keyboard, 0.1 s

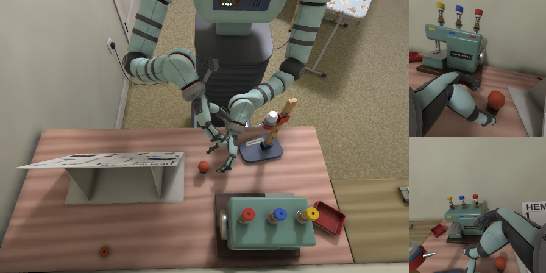R 66 521 298, 78 61 -15, -21 2 -98, 45, tips 13 10 105, 20 68 105, 6 68 105. L 44 710 276, -72 57 -38, -47 0 88, 63, tips 13 -1 105, 20 -77 105, 5 -77 106. Base. Camera 757, 1 89 46, 100 -1 0

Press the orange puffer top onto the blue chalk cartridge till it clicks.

L> x1
